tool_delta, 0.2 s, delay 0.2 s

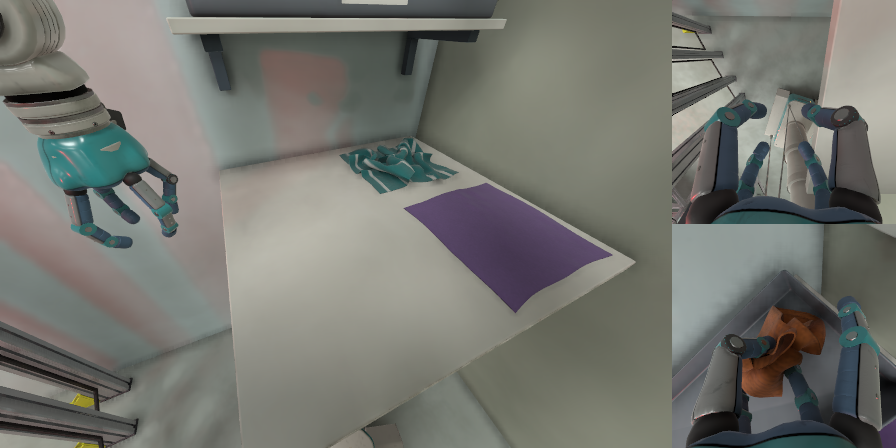R 175 -75 621, -5 75 66, 38 62 -69, 6, tips 0 -21 122, 75 0 122, 0 -2 121, -81 0 120. L -257 204 229, 0 100 1, 36 -1 93, 55, tips 0 34 123, 34 0 123, 0 -34 123, -34 0 124. Base. Head -6 42. Camera 296, 0 67 74, 100 0 0

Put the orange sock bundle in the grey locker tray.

R494524513489499498494t500524486i500500500m500470468r497500498 L500500500i500500500m500500500r500500500 B500500500
